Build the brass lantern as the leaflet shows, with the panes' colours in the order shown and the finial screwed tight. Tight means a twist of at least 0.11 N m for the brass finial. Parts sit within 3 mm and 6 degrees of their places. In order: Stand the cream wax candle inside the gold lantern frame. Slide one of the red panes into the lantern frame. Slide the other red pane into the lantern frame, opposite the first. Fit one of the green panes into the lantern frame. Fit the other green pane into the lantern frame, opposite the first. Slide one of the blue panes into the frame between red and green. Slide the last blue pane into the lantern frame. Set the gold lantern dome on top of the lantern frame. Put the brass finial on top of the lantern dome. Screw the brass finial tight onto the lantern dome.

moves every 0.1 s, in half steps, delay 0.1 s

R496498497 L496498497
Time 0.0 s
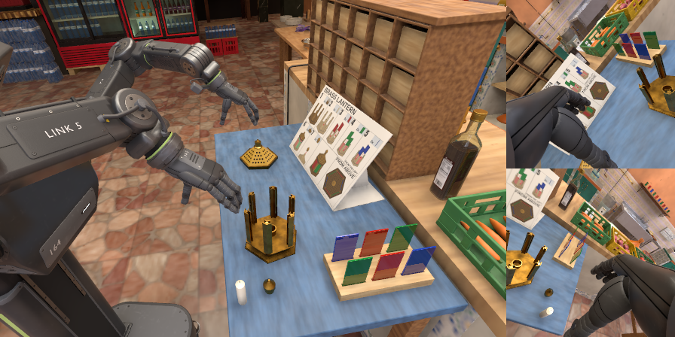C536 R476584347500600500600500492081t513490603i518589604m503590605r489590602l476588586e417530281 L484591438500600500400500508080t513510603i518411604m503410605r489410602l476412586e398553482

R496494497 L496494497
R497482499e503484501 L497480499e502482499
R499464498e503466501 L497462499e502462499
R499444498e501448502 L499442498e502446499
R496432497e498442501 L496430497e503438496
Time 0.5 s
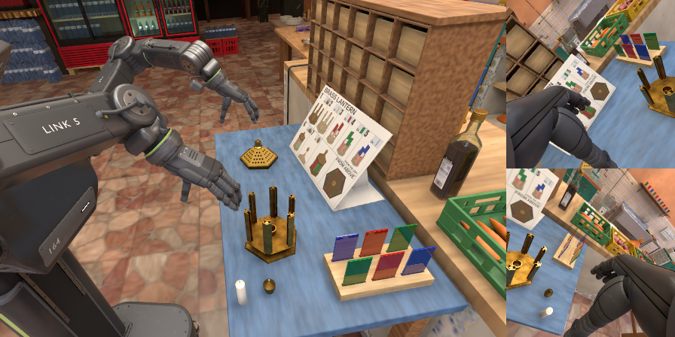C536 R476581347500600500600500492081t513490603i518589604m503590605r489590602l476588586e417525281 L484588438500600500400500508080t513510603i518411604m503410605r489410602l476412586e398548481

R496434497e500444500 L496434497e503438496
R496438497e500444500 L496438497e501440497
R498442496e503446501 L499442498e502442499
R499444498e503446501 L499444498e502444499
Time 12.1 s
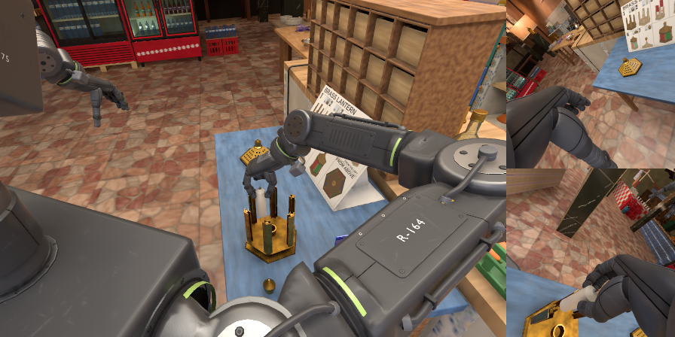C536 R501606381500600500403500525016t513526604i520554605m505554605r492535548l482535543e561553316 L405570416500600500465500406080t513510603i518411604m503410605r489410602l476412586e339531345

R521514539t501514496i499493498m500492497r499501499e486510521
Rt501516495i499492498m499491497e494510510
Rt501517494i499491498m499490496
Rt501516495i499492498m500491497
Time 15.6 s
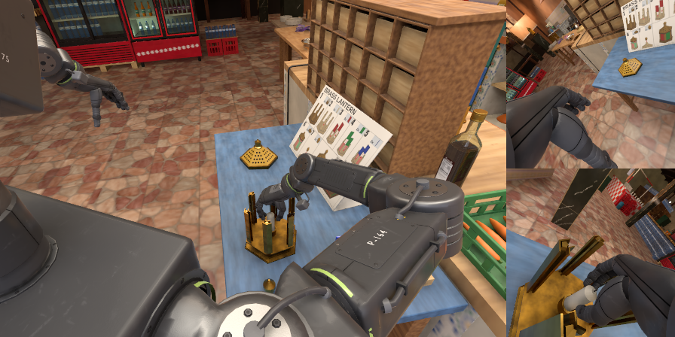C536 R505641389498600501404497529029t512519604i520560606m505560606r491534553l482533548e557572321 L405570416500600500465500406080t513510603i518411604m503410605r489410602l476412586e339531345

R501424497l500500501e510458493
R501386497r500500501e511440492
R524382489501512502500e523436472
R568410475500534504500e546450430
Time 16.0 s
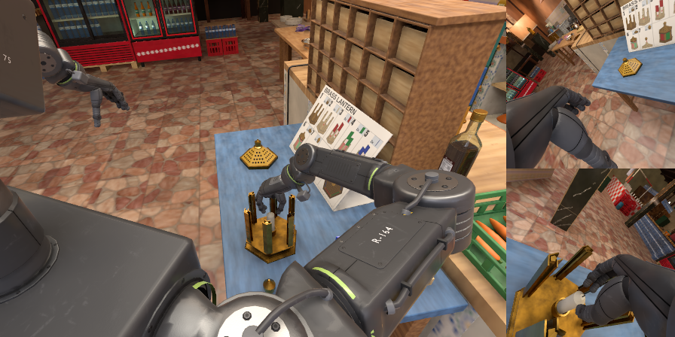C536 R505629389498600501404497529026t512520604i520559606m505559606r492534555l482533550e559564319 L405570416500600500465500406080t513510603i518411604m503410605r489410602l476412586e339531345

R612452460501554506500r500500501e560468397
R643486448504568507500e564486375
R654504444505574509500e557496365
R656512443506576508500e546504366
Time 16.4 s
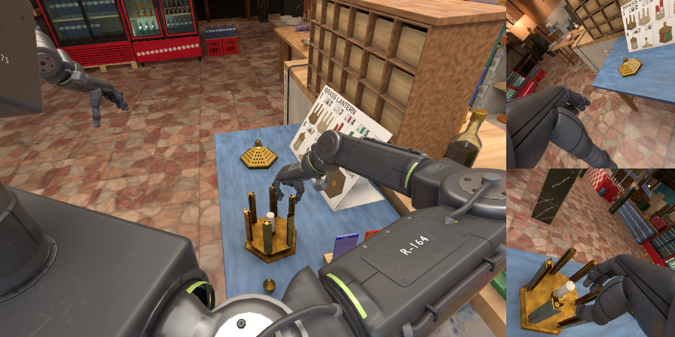C536 R522621383495600504417494555026t512520604i520559606m505559606r492534555l482533550e570560300 L405570416500600500465500406080t513510603i518411604m503410605r489410602l476412586e339532345

R656516443506576508500e533506376
R654514444507576505500
R654516444506576503500
R650516445508574502500
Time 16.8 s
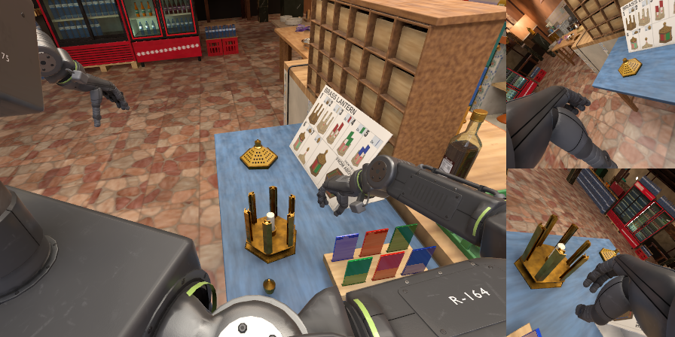C536 R548623375494599510448488585026t512520604i520559606m505559606r492534556l482533550e574561279 L405570416500600500465500406080t513510603i518411604m503410605r489410602l476412586e339531345

R628520451507564501500
R592532464504546500500
R553534481502526499500
hold
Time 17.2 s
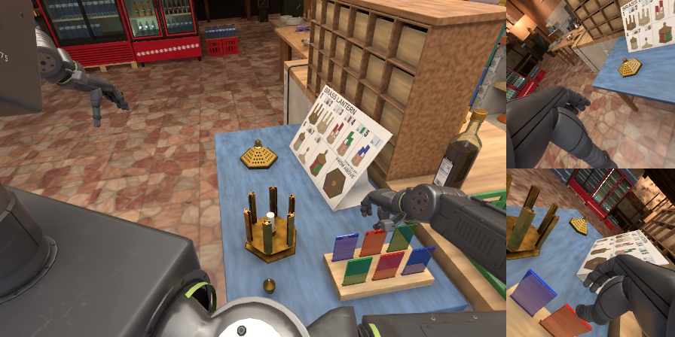C536 R568627368497599515480484597026t512520604i520559606m505559606r492534556l482533550e575563269 L406570415500600500465500406080t513510603i518411604m503410605r489410602l476412586e339531345

hold
R501502497
hold
hold
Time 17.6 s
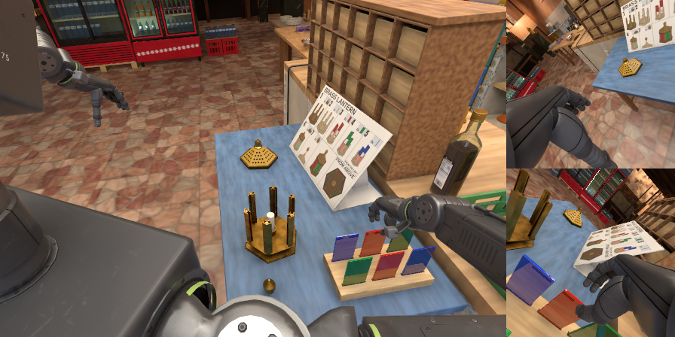C536 R570630368497599515483485597026t512520604i520559606m505559606r492534556l482533550e575564269 L405570416500600500465500406080t513510603i518411604m503410605r489410602l476412586e339531345

R499514498t500503500i500496500m500496500
R500528500t500504499i500497499m500497499
R498540501t501515496i499492498m500492497r500500498l501500499
R500540500501500502500t500501500i500499500m500498499r500499500l500500501
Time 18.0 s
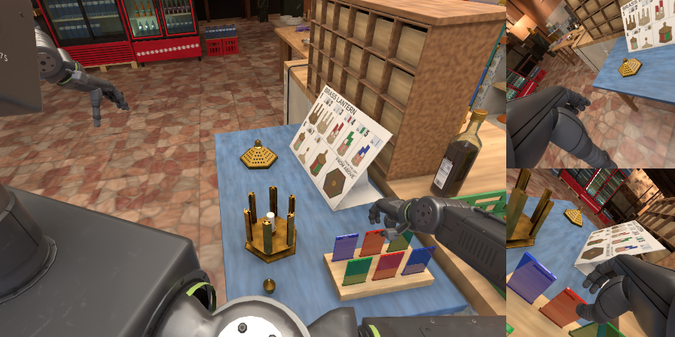C536 R570632368498599515482485597020t513523604i520555605m505556605r492534555l482533550e575564270 L405570416500600500465500406080t513510603i518411604m503410605r489410602l476412586e339531345

R500528500t501510497i499495499m500494498r500500499l500500499
R499514498t500495502i501502501m500502501r500500501l500500501
hold
hold
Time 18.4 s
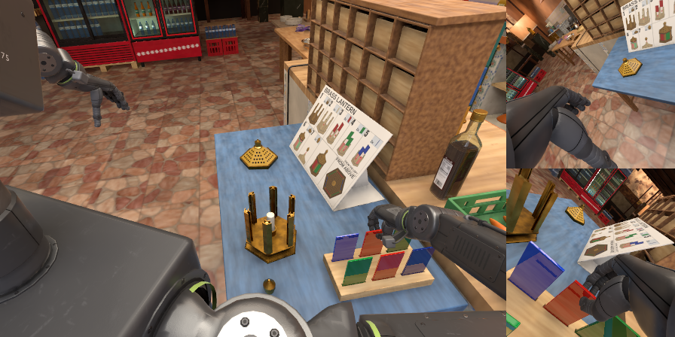C536 R570637368497599516482484597011t513529603i520553605m505552604r492534555l482533550e575566271 L406570416500600500465500406080t513510603i518411604m503410605r489410602l476412586e339531345

Ri500501500
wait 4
R497498499
hold
hold
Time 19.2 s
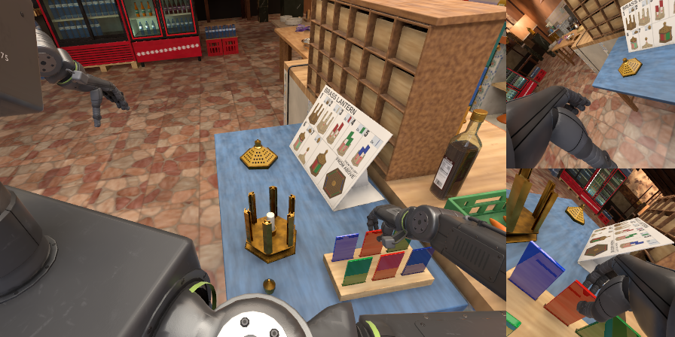C536 R570637368497599516482484597017t513525604i520554605m505554605r492534556l482533550e575566272 L405570416500600500465500406080t513510603i518411604m503410605r489410602l476412586e339531345

hold
R499500498t500503500i500498500m500498500
Rt500505500i500496500m500496500
Rt500505500i500496500
Rt500505500i500495500m500496500
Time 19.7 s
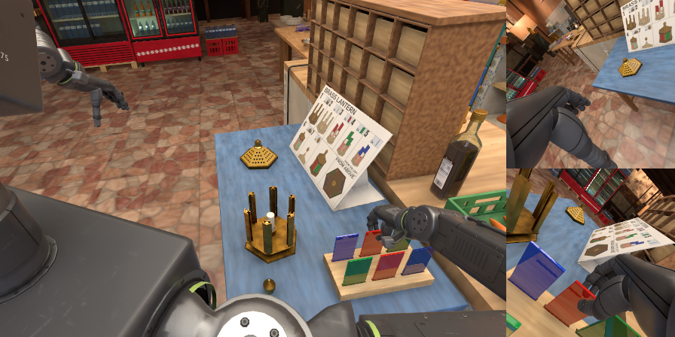C536 R570637368497599516482484597010t513529605i520551605m505551605r492534556l482533550e575566272 L405570416500600500465500406080t513510603i518411604m503410605r489410602l476412586e339531345

Rt500504500i500495500m500496500
Rt500505500i500495500m500496500
Rt500505500i500495500m500496500
R499496498t499500500i500499500m500496500
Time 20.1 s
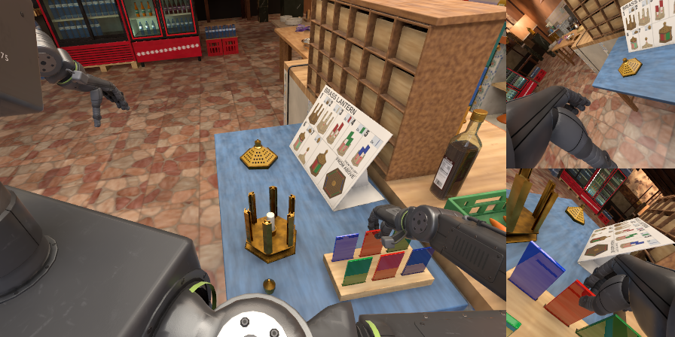C536 R570637368497599516482484597002t513532605i520547606m505547605r492534556l482533550e575566272 L405570416500600500465500406080t513510603i518411604m503410605r489410602l476412586e339531345

R499476498t500503499i499498499m501500500
R499448498t500508497i499496498m500499499r500500499l500500499e500482487 Le503498501
R499406498t501513495i499495498m500497498r500500497l501500498e498474471
R496372497t501514495i499494498m499495497e498474467
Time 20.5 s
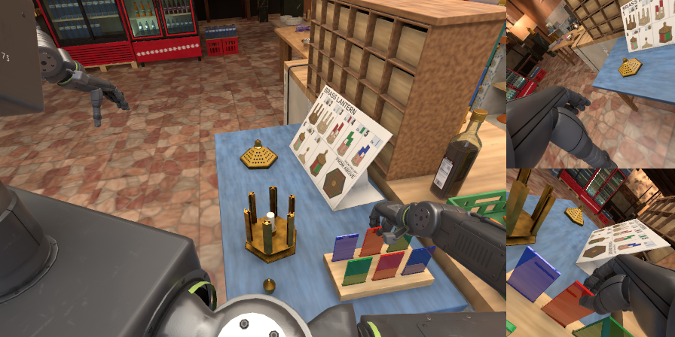C536 R570630368497599516482484597000t513533604i520546605m505547605r492534554l482533549e575564270 L406570416500600500465500406080t513510603i518411604m503410605r489410602l476412586e339531345

R487350500500496500500m499494497l501500498e496470472
R473346505500488500500r500500498l501500498
R439366517500472500500r500500498
R403396527500456500500t502512496r500500498l500500498
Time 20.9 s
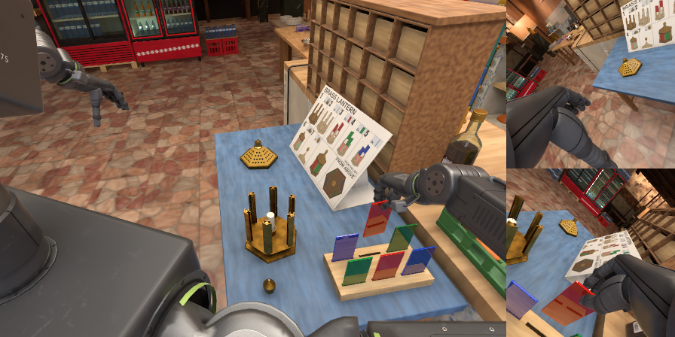C536 R566607369496599516477484596000t512534604i520546605m505546605r492534552l483533547e574559266 L405570415500600500465500406080t513510603i518411604m503410605r489410602l476412586e339531345

R370432536500442500500
R352460541500434500500r500500498l500500498
R342476544500430500500e491474602
R340484545500430500500e485478615
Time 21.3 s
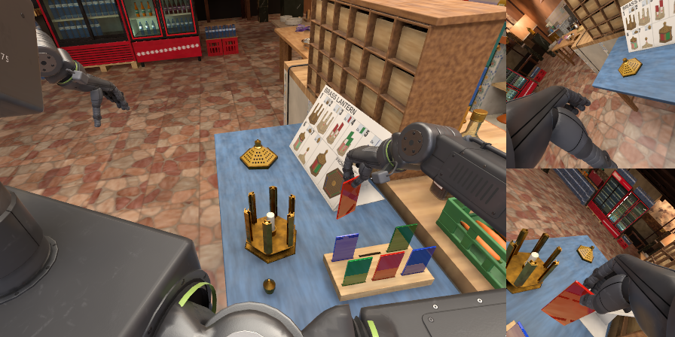C536 R544598375492599513446485583000t513534605i521546606m505546605r492534550l482533545e574555278 L406570416500600500465500406080t513510603i518411604m503410605r489410602l476412586e339531345

R340486545501428502500i498493497r500501498l500501499e476482624
R340488545501428502500e467490629
R339488546501428502500e455494636
R339486546501430502500e442498640
